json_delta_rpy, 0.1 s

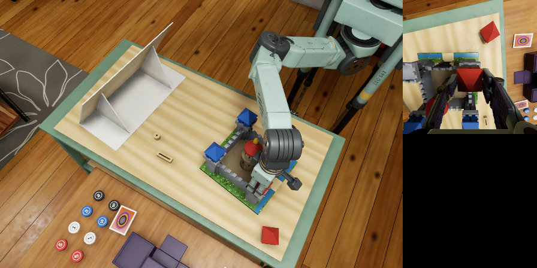R 804 9 174, 0 0 -100, 100 -6 0, 48. Base. Camera 1131 49 985, -38 -29 -88, -61 79 0

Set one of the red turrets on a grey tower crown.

{"arm": {"position": {"x": 0.0, "y": 0.0, "z": -2.0}, "rotation": {"roll": 0.3, "pitch": -0.4, "yaw": 0.0}, "grip": 0.31}}
